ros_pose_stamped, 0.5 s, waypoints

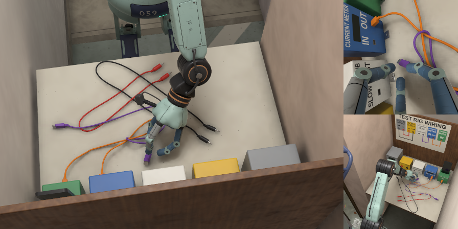R 582 -70 42, 49 -50 -72, -45 56 -70, 24, tips 0 -20 147, 17 10 146, -17 10 147. Base. Camera 1126 -98 1328, -44 6 -90, 16 99 -1
pose: {position: {x: 0.5819, y: -0.0701, z: 0.0417}, orientation: {x: -0.321, y: 0.869, z: -0.345, w: 0.153}}
gripper: {position: 0.0240}
thumb: {thumb_x: 0.0000, thumb_y: -0.0202, thumb_z: 0.1466}
index: {index_x: 0.0172, index_y: 0.0099, index_z: 0.1463}
middle: {middle_x: -0.0173, middle_y: 0.0098, middle_z: 0.1467}
base: {forward: 0.0000, left: 0.0000, turn_left: 0.000}

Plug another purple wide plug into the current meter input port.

pose: {position: {x: 0.5850, y: -0.0572, z: 0.0453}, orientation: {x: -0.422, y: 0.802, z: -0.373, w: 0.199}}
gripper: {position: 0.0242}
thumb: {thumb_x: 0.0000, thumb_y: -0.0206, thumb_z: 0.1467}
index: {index_x: 0.0171, index_y: 0.0097, index_z: 0.1464}
middle: {middle_x: -0.0173, middle_y: 0.0096, middle_z: 0.1467}
base: {forward: 0.0001, left: 0.0000, turn_left: 0.000}
